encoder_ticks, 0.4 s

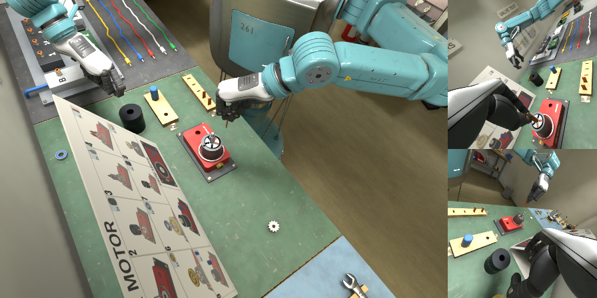R joints 97 50 -71 79 113 -81 -50, 558 -243 142, 0 0 -100, 17 99 0, 31, tips 16 15 108, 16 79 109, 6 43 74. L joints 107 40 -85 103 100 -54 -3, 513 52 164, 3 -12 -99, -39 91 -12, 0, tips 15 -39 124, 17 -52 126, 6 -44 63. Torso joints 238. Base. Camera 879 171 621, -52 -17 -84, -42 91 8
3146,2611,1238,2948,3332,1128,1474,31,16,15,108,16,79,109,6,43,74,3264,2503,1080,3225,3191,1439,2010,0,15,-39,124,17,-52,126,6,-44,63,238,0,0,2048

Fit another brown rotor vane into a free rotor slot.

3146,2612,1238,2948,3333,1128,1474,32,15,15,108,15,79,108,6,43,74,3238,2446,1039,3165,3073,1492,2119,0,16,-49,121,18,-43,122,6,-44,63,238,0,0,2048
